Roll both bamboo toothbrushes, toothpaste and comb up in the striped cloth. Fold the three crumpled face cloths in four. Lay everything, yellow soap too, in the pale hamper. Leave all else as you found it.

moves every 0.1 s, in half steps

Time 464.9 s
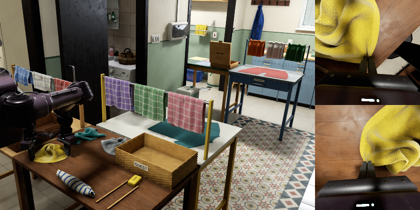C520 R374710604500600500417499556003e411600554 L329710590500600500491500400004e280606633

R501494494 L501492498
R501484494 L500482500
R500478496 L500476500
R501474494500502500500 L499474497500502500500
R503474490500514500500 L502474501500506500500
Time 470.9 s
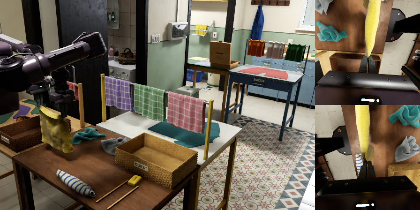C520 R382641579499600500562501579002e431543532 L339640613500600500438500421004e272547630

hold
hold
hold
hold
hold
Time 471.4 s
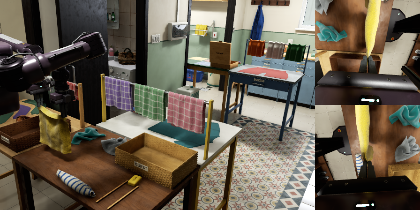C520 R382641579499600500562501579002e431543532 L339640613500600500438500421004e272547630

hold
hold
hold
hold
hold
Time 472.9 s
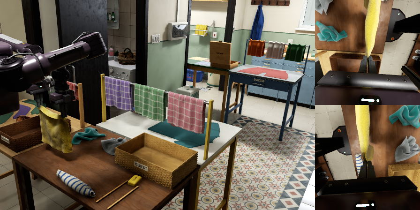C520 R382641579499600500562501579002e431543532 L339640613500600500438500421004e272546630

hold
hold
hold
R500488493501500498500 L497488494
R497476489 L493480492
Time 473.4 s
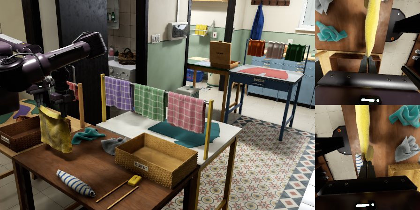C520 R382641579499600500562501579002e431543531 L339640613500600500438499421004e272546630

R495472488 L493476489e493484496
R496476486e495476493 L493476489503500499500e495478493
R492486482e494474494 L488486484e494482494
R487496479e495484497 L487496479500502500500e495488497
R486500476e498492499 L485500478e495494497
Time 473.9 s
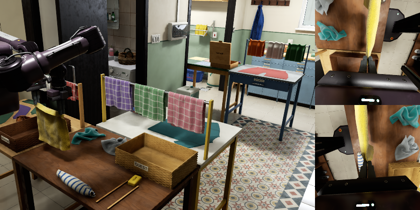C520 R380635575500600500561500579002e430537529 L336635610500600500438500421004e269542629

R486500476 L484500477
R485500478 L485500478
R486500476 L486500476
R485500475 L485500475
R485500475 L485500475
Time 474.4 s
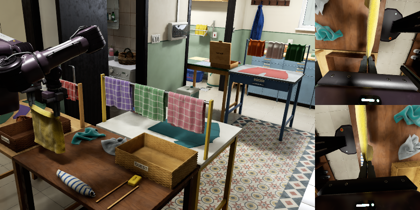C520 R376636569500600500561500579002e431537529 L332636604500600500438500421004e267542628

R486500476 L485500475
R487500479 L485500478
R492500486 L492498486
L497498494
hold
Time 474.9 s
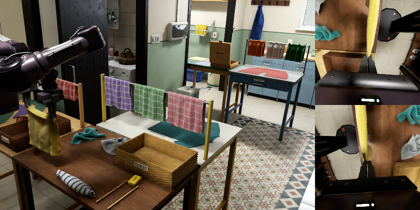C520 R373636566500600500561500579002e430538529 L329636600500600500438500421004e265543628

hold
hold
hold
hold
hold
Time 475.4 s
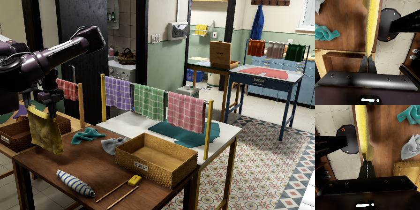C520 R373636566500600500561500579002e431538529 L329636600500600500438500421004e265543628

R501516498 L501516498
R501532498 L503532502500500500500
R502540501 L503538502
R504538505 L504536505e515510506
R511532509 L510532510
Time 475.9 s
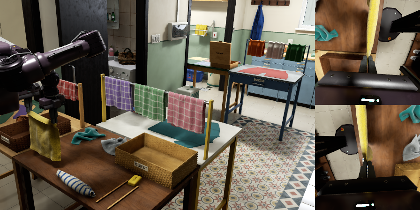C520 R374644567500600500561500579002e430543532 L329644601500600500438500421004e268546630

R516526516e499510506 L515526518
R519526523 L518526520
R521526524 L519524523
R520524521 L519524523
R518520520 L520522521
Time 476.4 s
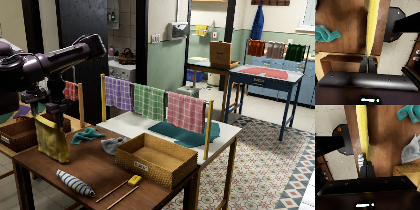C520 R378651572500600500561500579002e430546534 L334651607500600500438500421004e273549631

R518520520 L518520520
R518520520 L518518520
R517520519 L518520520
R517520522 L518520520
R519522523 L517522522e516526505
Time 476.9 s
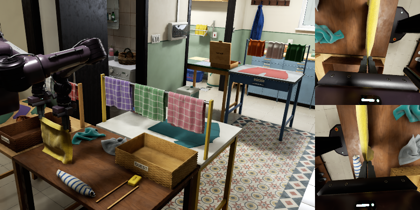C520 R384657579500600500561500579002e430550536 L339657614500600500438500421004e278552632

R520524521 L519522523e516528505
R519524523 L519524523
R519524523 L520522521
R520524521 L518524520
R520524521e490510513 L519524523
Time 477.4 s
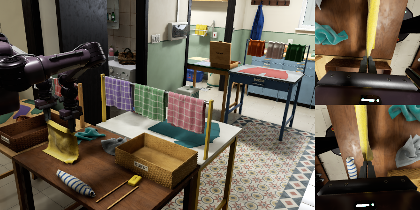C520 R390665587500600500561500579002e429554538 L345665621500600500438500421004e283558633

R517524522 L519522523
R517522522 L517522522
R518522520 L518524520
R520524521 L518524520
R518524520 L518522520
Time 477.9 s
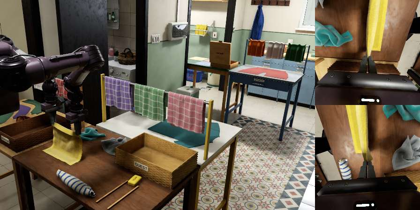C520 R394671593500600500561500579002e426558541 L350671628500600500438500421004e288562633

R518522520 L518522520
R518522520 L518522520
R518524520 L517524522e533512496
R517524522 L517522522
R518524520 L518522520
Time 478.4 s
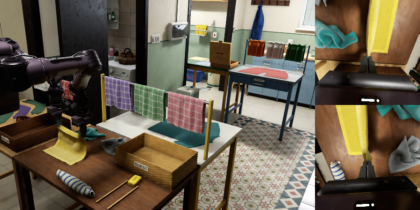C520 R400679600500600500561500579002e423564545 L356679635500600500438500421004e295565633

R518524520 L517524519
R517522519 L517522519
R510512510 L510512510
hold
hold
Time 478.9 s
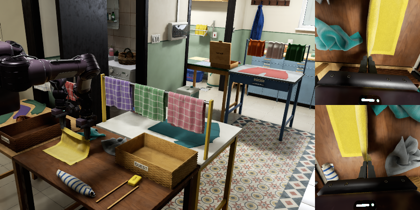C520 R404684604500600500561500579002e420568547 L359684639500600500438500421004e300568632

hold
hold
hold
hold
hold
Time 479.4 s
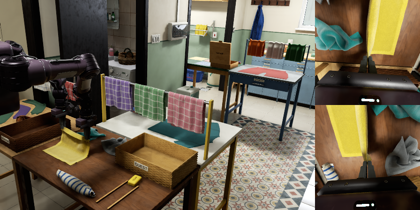C520 R403684604500600500561500579002e420568547 L359684639500600500438500421004e300568632

R488504484 L487502483500500500500
R478508471 L476508470
R478508471 L474508469
R480506475e499500502 L478506474
R483506478500502500500 L482506476e486518501
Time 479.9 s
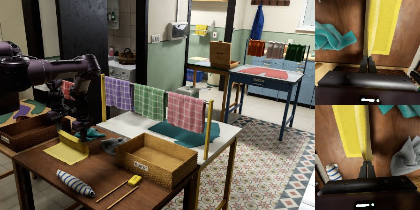C520 R399685599500600500561500579002e422568546 L354685634500600500439500421004e295569632

R483506478 L482508476e481520501
R482512476 L479512476e488514500
R482516476 L478514474
R482516476 L478516474
R482516476 L479516472
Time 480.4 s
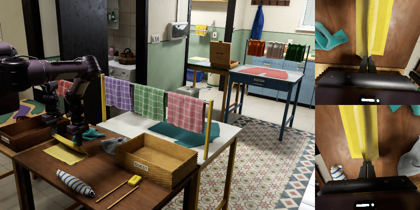C520 R394689593500600500562500579002e422570545 L348689627500600500439500421004e290573633

R482520476e505528491 L480520475
R484524477e507538488 L481524477
R484526477e505538487 L481524477
R484526479e504536486 L484524477
R486526480e498532492 L484526479
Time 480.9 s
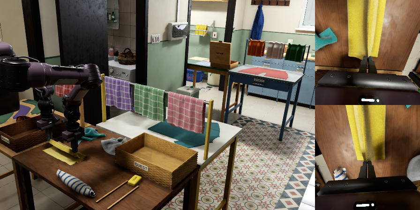C520 R389696587500600500562500579002e424579542 L343696621500600500439500421004e288577632

R487526483 L486526480
R488526484 L487526483
R490526485 L488526484
R493524489 L491522488e497528494
R493522492e496524495 L493520492e495528493
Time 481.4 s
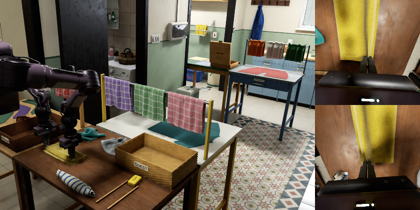C520 R386704584500600500562500579002e422585541 L340704617500600500439500421004e288582631

R495520493e496528491 L493520492
R496518491e494526494 L495518493
R499510495 L499510495
R499502497
hold
